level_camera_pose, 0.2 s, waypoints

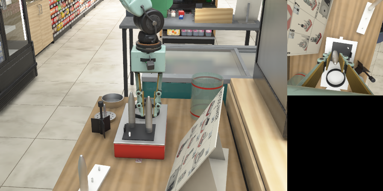R 16 602 1202, 0 100 0, -100 0 8, 35. Camera 774, 0 41 91, 100 1 0
R504650550500600500400500508035

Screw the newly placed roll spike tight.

R504650550500600500417500444036
